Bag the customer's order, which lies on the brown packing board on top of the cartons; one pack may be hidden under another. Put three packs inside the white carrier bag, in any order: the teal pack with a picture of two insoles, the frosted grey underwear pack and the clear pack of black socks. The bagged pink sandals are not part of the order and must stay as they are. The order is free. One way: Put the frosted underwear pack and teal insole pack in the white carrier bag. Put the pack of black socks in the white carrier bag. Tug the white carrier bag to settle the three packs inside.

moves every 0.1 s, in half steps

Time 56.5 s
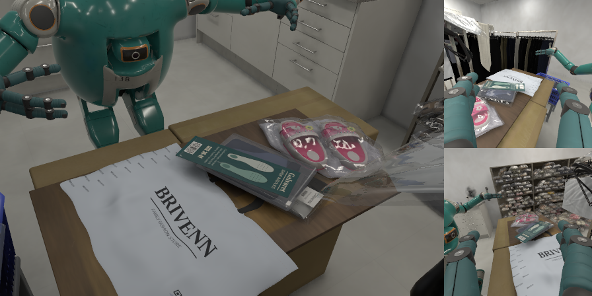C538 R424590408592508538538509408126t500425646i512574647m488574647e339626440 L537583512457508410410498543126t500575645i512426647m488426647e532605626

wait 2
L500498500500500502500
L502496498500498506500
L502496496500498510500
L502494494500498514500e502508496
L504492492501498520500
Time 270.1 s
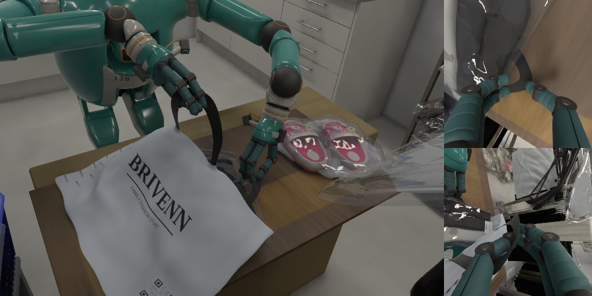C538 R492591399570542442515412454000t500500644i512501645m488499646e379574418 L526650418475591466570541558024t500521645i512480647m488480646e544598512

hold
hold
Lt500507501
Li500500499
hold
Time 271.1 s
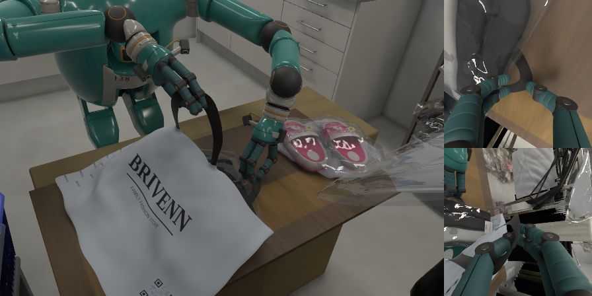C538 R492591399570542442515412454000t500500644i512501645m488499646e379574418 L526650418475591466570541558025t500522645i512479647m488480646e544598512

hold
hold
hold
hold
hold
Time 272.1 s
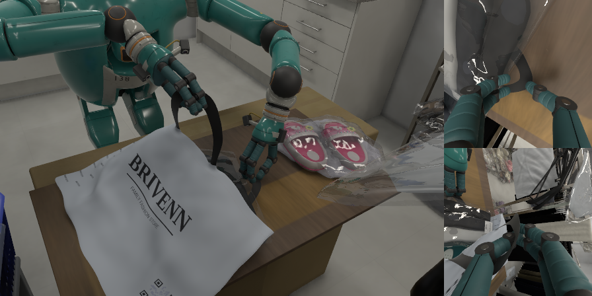C538 R492591399570542442515412454000t500500644i512501645m488499646e379574418 L526650418475591466570541558024t500521645i512479647m488480646e544598512

hold
hold
R496506496e490494500 L504508502504500498500t500501501i500503500m500502500
R492510492 L506508504508502494500t500496500i500505500m500504500
R490512492 L506508504512504492500t500496500
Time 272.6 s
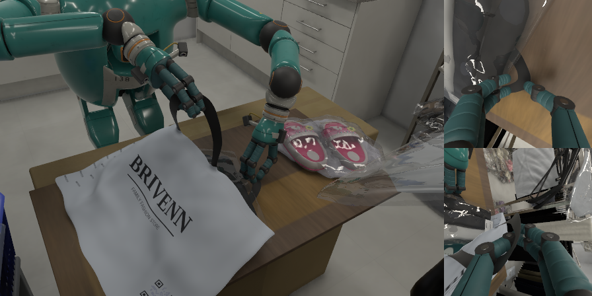C538 R491593398570542442515412454000t500500644i512501645m488499646e377573418 L526651419477593470572537559018t500517645i512481647m488482646e544597511

R490512492 L504508502514504490500t500500501i500502500m500501500
R490512492 L502506502516506486500t500496499i500505498m500504499
R490512492 L500504500516506486500t500491497i500510497m500508498
R490512492 L500504500514504488500t500487494i500513495m500512496
R490510494 L500502500510504490500t500490496i500511497m500509497
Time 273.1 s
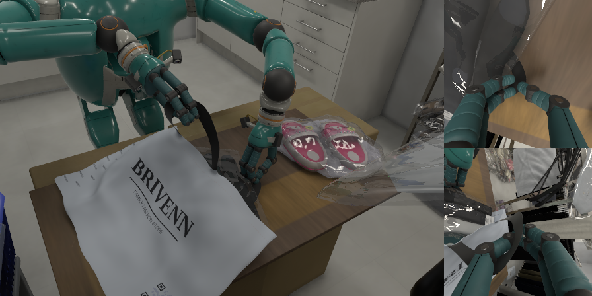C538 R488596396570542442515412454000t500500644i512501645m488499646e374575418 L527652419486598483578521559000t500505641i512489644m488491644e538594504

R494506496 L500502500506502494500t500508504i500498502m500496502
Lt500512505
Li500493503
Li500495502
Lt500502501
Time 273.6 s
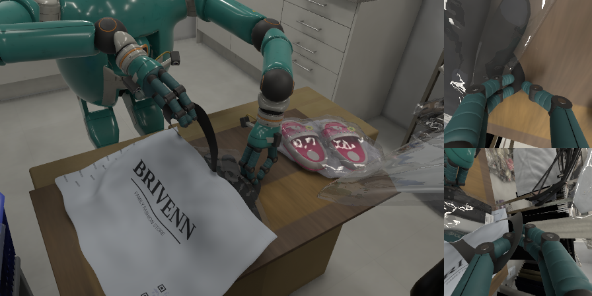C538 R487596396570542442515412454000t500500644i512501645m488499646e373575418 L527652419488598484579519558012t500515645i512485647m488486647e537593503

hold
Lt500508501i500491501m500494500
L498502496502500498500t500519500i500480500m500485500
L494504494504500496500t500530499i500469498m500478500
L492504494504500494500t500538497i500460496m500473500
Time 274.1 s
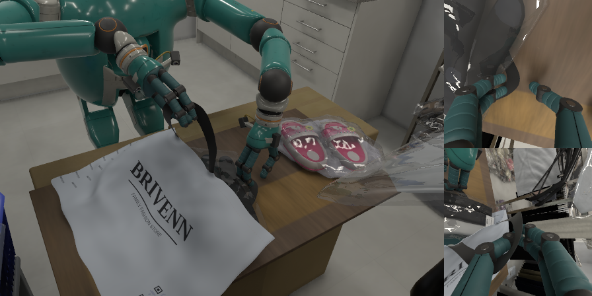C538 R487596396570542442515412454000t500500644i512501645m488499646e373575418 L526652418490599486579516559046t500532644i512467646m488470647e536593502

L494504496504500496500t500545495i500455494m500472500
L496506496502500498500t500550491i500454490m500471500
L496504496502500498500t500547487i500455487m500476500
L494502496502500498500t500530490i500468489m500482500
L494498494500500498500t500505501i500478491m500488500
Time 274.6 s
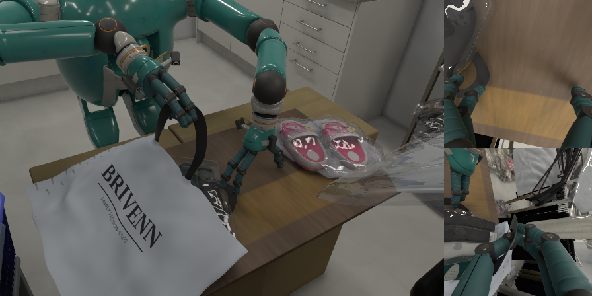C538 R487596396570542442515412454000t500500644i512501645m488499646e373575418 L525652418493599489580512559126t500595633i512408635m488433647e533592499

L494498496500500498500t500486510i500492497m500491499
L494498496502500498500t500482512i500503504
L494500496t500486508i500513510
L496500496i500517511
L496502496500500498500t500495503i500515509m500499500
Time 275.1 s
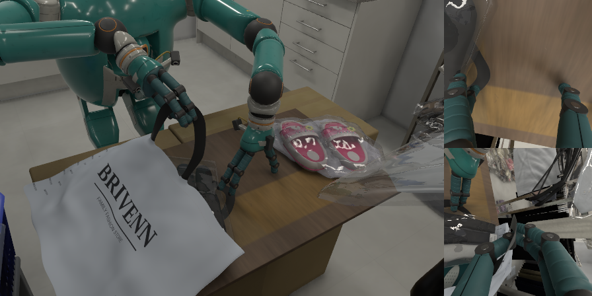C538 R487596396570542442515412454000t500500644i512501645m488499646e373575418 L524652417495599490580511559126t500578644i512411640m488427647e531592498

L496502496t500496502i500514507
L494502496t500496502i500513505
L496502496502498500500t500496501i500512504
L496502496t500496501i500509502
L496502496i500506501
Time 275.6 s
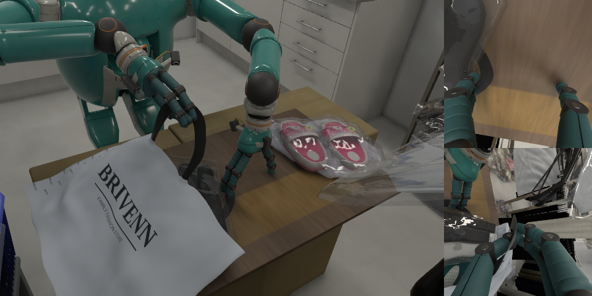C538 R487596396570542442515412454000t500500644i512501645m488499646e373575418 L522652416496599491580509560126t500574646i512429648m488426647e529591496

L496502496500500498500t500498500
L496502496i500502500
L496502496i500501500
L496502496t500501500i500499500
L496502496i500498500
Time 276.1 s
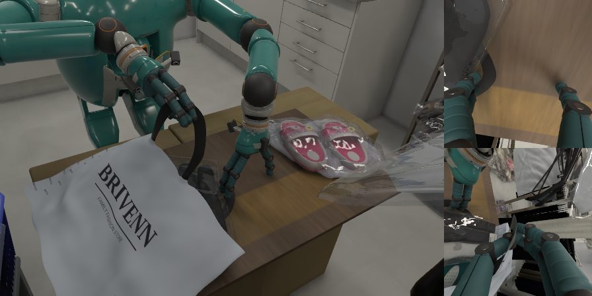C538 R487596396570542442515412454000t500500644i512501645m488499646e373575418 L521652415497600491580508560126t500573646i512430647m488426647e528591495

L496502496t500501500i500498500
L494500496502500498500i500497500
L494500496i500497499
L494500494i500497499
Lt500501500i500496499
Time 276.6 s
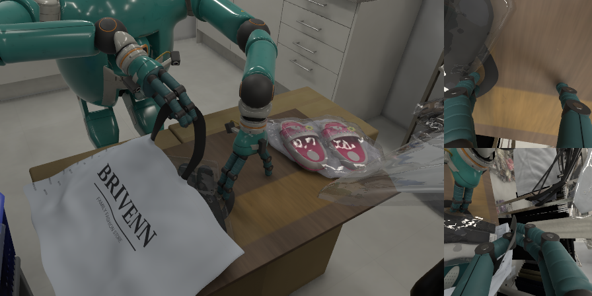C538 R487596396570542442515412454000t500500644i512501645m488499646e373575418 L520652414497600492580507560126t500574646i512429648m488426647e526591494

L496502496
L494502496i500496498
L494500494i500496498
L494500496
L496500496i500495498
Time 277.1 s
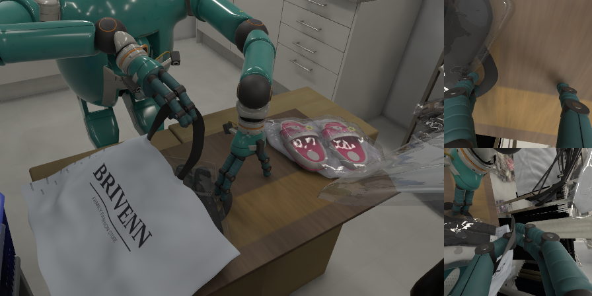C538 R487596396570542442515412454000t500500644i512501645m488499646e373575418 L519652413497600492580507560126t500576645i512427647m488426647e524591493

L496502496
L496500496502500498500
L494500496
L494500496
L496502496
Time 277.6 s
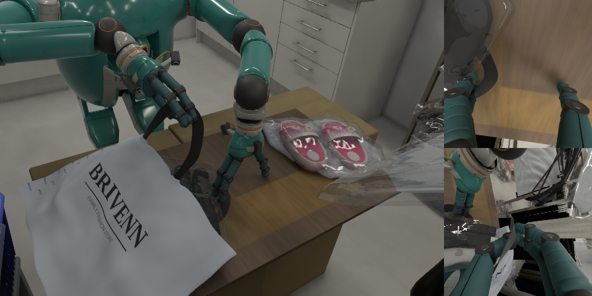C538 R487596396570542442515412454000t500500644i512501645m488499646e373575418 L518652412498600492580506560126t500576645i512426647m488426647e522591491

L496502496i500496498
L494500496
L494500496
L494500496
L496500496i500497499
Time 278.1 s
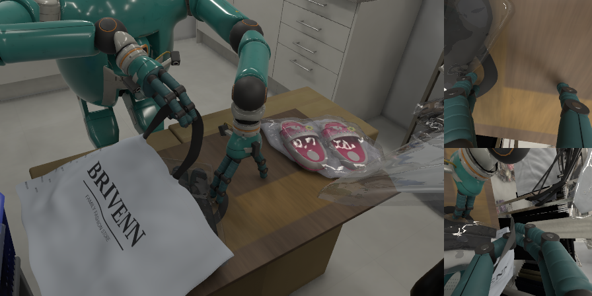C538 R487596396570542442515412454000t500500644i512501645m488499646e373575418 L516652411498600492580506560126t500576645i512425646m488426647e521591490

L496500496
hold
L498500498i500498499
hold
hold
hold
hold
hold
hold
Li500497499
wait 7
Li500498500
hold
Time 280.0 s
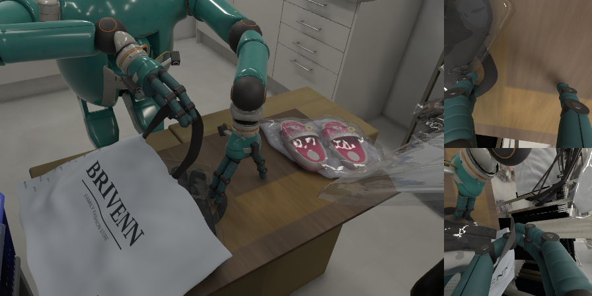C538 R487596396570542442515412454000t500500644i512501645m488499646e373575418 L516652411498600492580506560126t500576645i512426647m488426647e520591490

hold
Li500498499
hold
hold
Li500497498
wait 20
Li500497500
hold
hold
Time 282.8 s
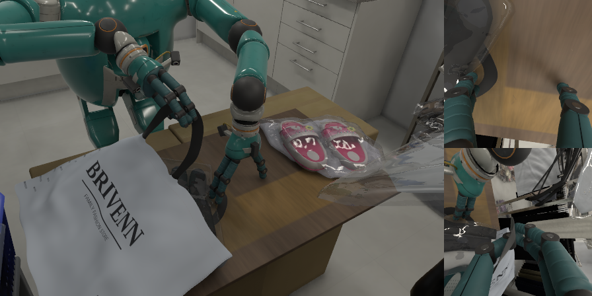C538 R487596396570542442515412454000t500500644i512501645m488499646e373575418 L516652411498600492580506560126t500576645i512425647m488426647e520591490

Li500498499
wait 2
L496494498t500497500i500501499m500502500
L494488496t500489500i500510499m500511500
L492484496t500488500i500511499m500512500
L494484496t500489500i500510499m500511500
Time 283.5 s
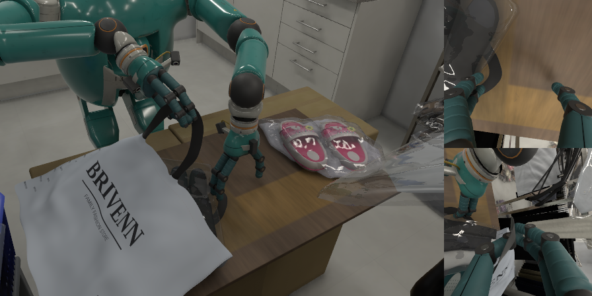C538 R487596396570542442515412454000t500500644i512501645m488499646e373575418 L515649410498600492580506560111t500565646i512437647m488437647e519589489

L494484496t500492499i500510499m500510499
L494486496500498500500t500494500i500512500m500511500
L494492496t500494500i500512500m500511500
L496496496498498500500t500494500i500513500m500512500
L496500496t500493500i500512500m500511500
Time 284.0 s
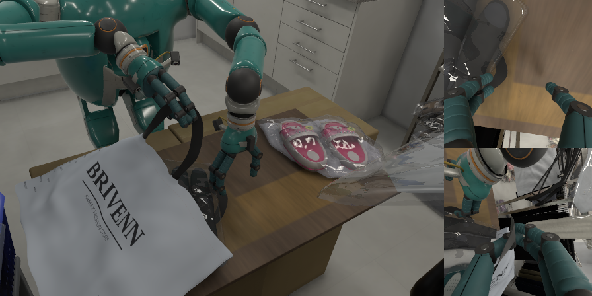C538 R487596396570542442515412454000t500500644i512501645m488499646e373575418 L513647409498600492579506561085t500555646i512452646m488453647e518588488

L496500496498498500500t500492500i500512500m500511500
L494500496t500492500i500512500m500512500
L494500496498498502500t500491500i500512500m500512500
L494500496t500491500i500512500m500512500
L496500498498498500500t500491500i500512500m500512500
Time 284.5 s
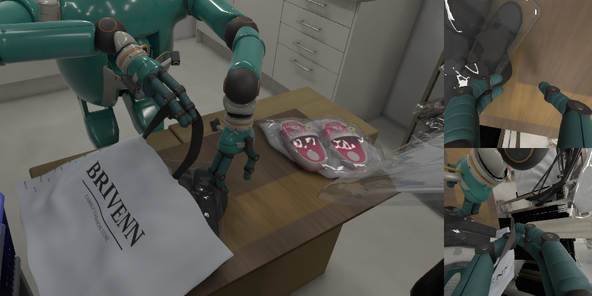C538 R487596396570542442515412454000t500500644i512501645m488499646e373575418 L511647408497599490578508562057t500543646i512468647m488469647e517588488

L496500496498496500500t500489500i500512500m500513500
L496502496t500488500i500512500m500513500
L494500496498496502500t500488500i500513500m500511500
L494500496t500488500i500506500m500506500
L496500498498496502500t500487500i500507500m500504500
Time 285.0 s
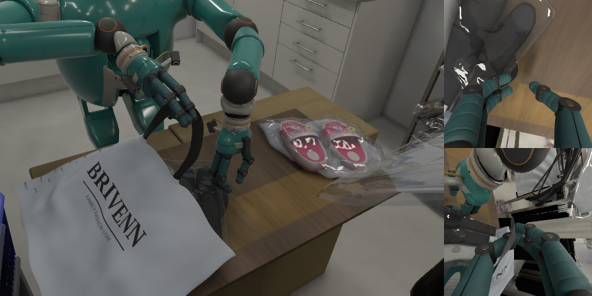C538 R487596396570542442515412454000t500500644i512501645m488499646e373575418 L510647407497599489576510564028t500528646i512481647m488484647e517588488

L494500496498496502500i500502499
L494500496498496502500t500495498i500508498m500507498
L494500496496496502500t500497499i500503499m500500499
L494500496496496502500t500495499i500504499m500504499e506494504
L496500496498496502500t500489497i500507498m500506498
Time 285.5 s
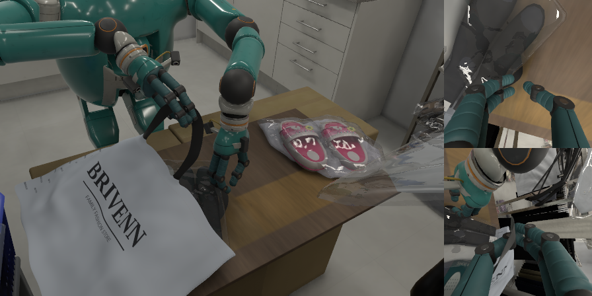C538 R487596396570542442515412454000t500500644i512501645m488499646e373575418 L508647406495599486573513567012t500516645i512486646m488488646e517588488

L496498496498494502500t500486495i500511496m500511496
L494502498496494502500t500501501i500498501m500496501
L494500498496496502500
L494500496496496502500i500492503
L494500496496494502500
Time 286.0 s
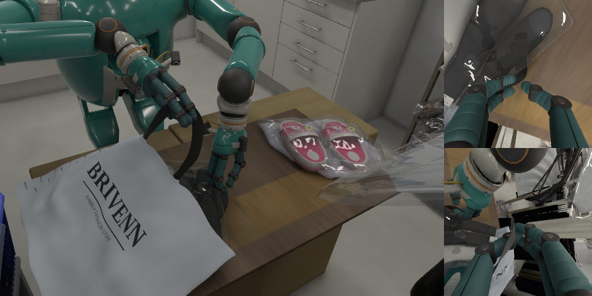C538 R487597396570542442515412454000t500500644i512501645m488499646e373575418 L507647405494598483569516571010t500514645i512487646m488487646e519588489

L494502496496494502500
L494500496496494502500
L494500496496494502500
L492500496496494502500i500496501
L492502496496494504500
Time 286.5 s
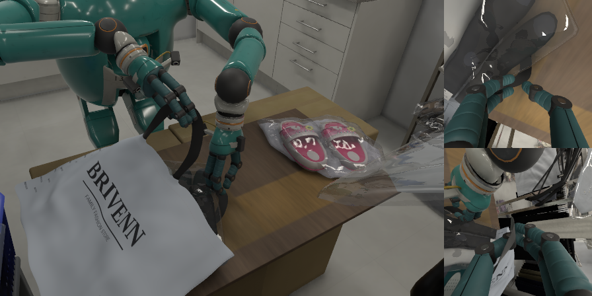C538 R487596396570542442515412454000t500500644i512501645m488499646e373575418 L505647404494598479564520574012t500515645i512486647m488486647e520589490

L494500496496492504500
L494500496496492502500
L494500496494494502500
L494500496494494504500
L494500496496492504500
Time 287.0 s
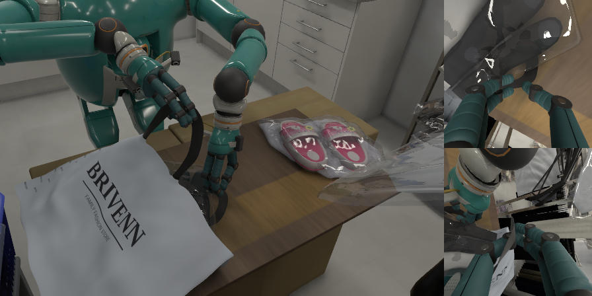C538 R487596396570542442515412454000t500500644i512501645m488499646e373575418 L504647403492596475558525577012t500515645i512485647m488486647e522590491

L494502496496492502500
L494502496494492502500
L494502498494492504500
L496508498
L498514498
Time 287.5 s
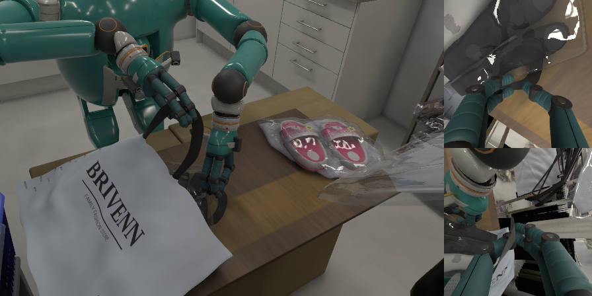C538 R487596396570542442515412454000t500500644i512501645m488499646e373575418 L502648402491595471553529580012t500515645i512485647m488486647e523592492

L500518498
L500518500
L500516500
L500512500
L500510500
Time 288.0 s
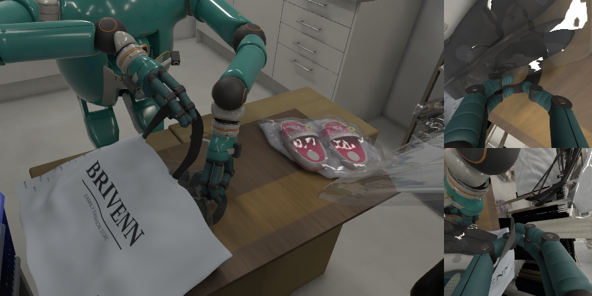C538 R487596396570542442515412454000t500500644i512501645m488499646e373575418 L503652402491595471553529580012t500515645i512485647m488486647e523594492

hold
Lt500501501i500498500
hold
L498506500t500502501
hold
hold
Lt500503501
R500500500 Li500499501
hold
hold
Lt500503501
hold
Li500499501
hold
Lt500504501i500500501
hold
Lt500504502
hold
hold
hold
hold
hold
Li500499500
hold
hold
hold
hold
Lt500504501
hold
hold
Li500498500
hold
hold
hold
hold
Li500499501
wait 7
Lt500505502
hold
hold
hold
Li500499501
hold
hold
hold
L500508502506512496500t500507501i500497500m500498500
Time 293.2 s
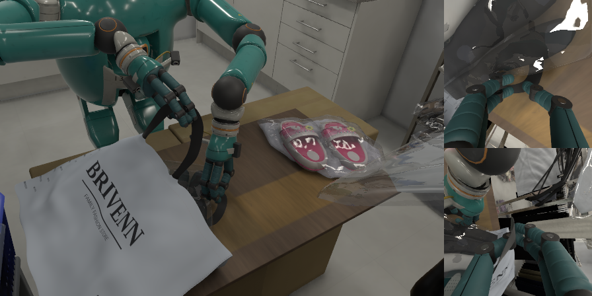C538 R487596396570542442515412454000t500500644i512501645m488499646e373575418 L502651402491595470553530579013t500516646i512486647m488486647e523594492

L502508504510524494500t500516501i500487500m500489500
L504508504510528494500t500528500i500476499m500481500
L506508506512528492500t500537498i500465498m500475500
L506510508512524492500t500547495i500457496m500472500
L508510508510522492500t500552492i500452493m500471500
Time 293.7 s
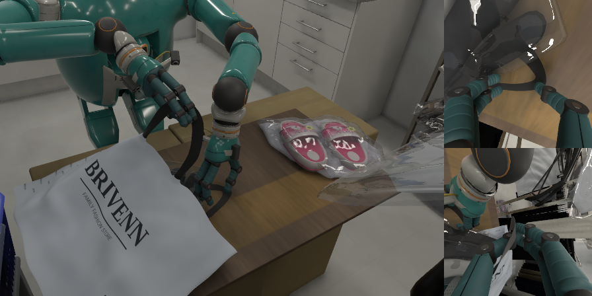C538 R487596396570542442515412454000t500500644i512501645m488499646e373575418 L503651403491598480572520567064t500541644i512458646m488462647e517592489

L510512508508520492500t500553488i500451488m500471499
L510512508506516494500t500548484i500455485m500473499
L510510508506514496500t500529490i500467487
L502502504506514496500t500495506i500483492
L502498504504512494500t500484512i500500502
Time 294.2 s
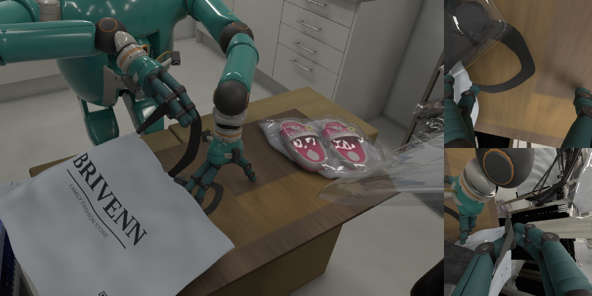C538 R487597396570542442515412454000t500500644i512500645m488499646e373575418 L505653404494599486581513557126t500597631i512400631m488427646e513591487

L504500504502510496500t500481512i500510508
L506502506502510498500t500488507i500514511
L504502506502510498500t500491504i500518512
L504504506502508498500t500493503i500516509
L504504506502508500500t500494502i500515507
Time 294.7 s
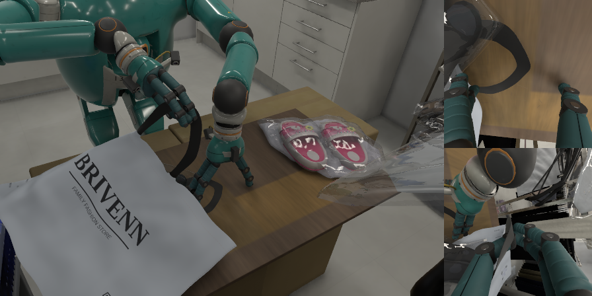C538 R487596396570542442515412454000t500500644i512500645m488499646e373575418 L505652406496599489587509549126t500577645i512416643m488426646e514591487

L504504504502508500500t500495502i500513504
L504504504500506500500
L504504504500506500500t500497501i500502500
L506504506500506500500i500498500
L506506504500506500500
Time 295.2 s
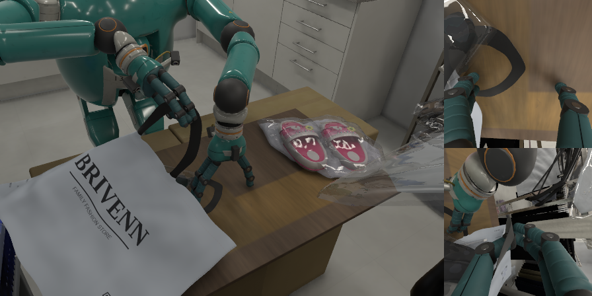C538 R487596396570542442515412454000t500500644i512500645m488499646e373575418 L506652407496599490590508543126t500572646i512427647m488426646e515591487

L506506504500506500500i500499500
L506504506502504502500t500501500
L506504506502504502500t500502500
L506504506500504500500
L506504506500504500500t500502500
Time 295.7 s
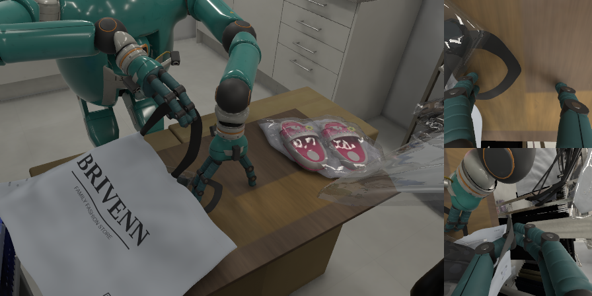C538 R487596396570542442515412454000t500500644i512500645m488499646e373575418 L507652408497600491592507539126t500574646i512426647m488426646e516591488

L506502506t500502499
L504502504500504502500
L504502504
L504502506500502500500
L504502506500502500500
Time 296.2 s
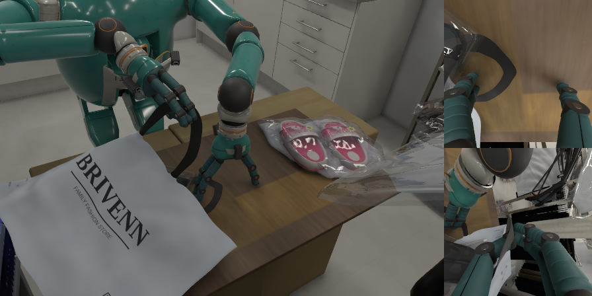C538 R487596396570542442515412454000t500500644i512500645m488499646e373575418 L509653410496600491593506536126t500575645i512426647m488426646e518591489

L504502504502504500500
L504500504
L502500504500502500500
L504502506500502500500
L502502506
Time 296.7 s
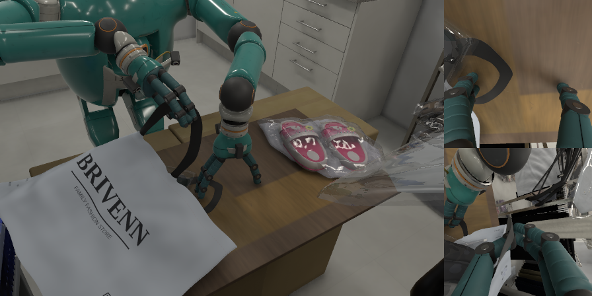C538 R487596396570542442515412454000t500500644i512500645m488499646e373575418 L510653411497600492594506534126t500575645i512426647m488426646e520591490

L504500504500502500500
L504500504500502500500
L504500506500502502500e510494504
L504500506502502502500
L504500504502502500500
